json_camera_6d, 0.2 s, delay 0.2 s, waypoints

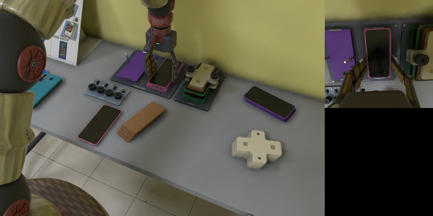R 0 -121 1081, 2 69 73, 90 30 -31, 82. Base. Camera 744, -2 -68 -73
{"arm": {"position": [0.000, -0.121, 1.081], "rotation": [0.430, -0.663, 0.613, 0.903, 0.298, -0.311], "gripper": 0.082}, "base": [0.000, 0.000, 0.000]}

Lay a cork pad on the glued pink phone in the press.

{"arm": {"position": [-0.003, -0.143, 1.047], "rotation": [0.430, -0.666, 0.609, 0.902, 0.296, -0.313], "gripper": 0.082}, "base": [0.001, 0.000, 0.000]}
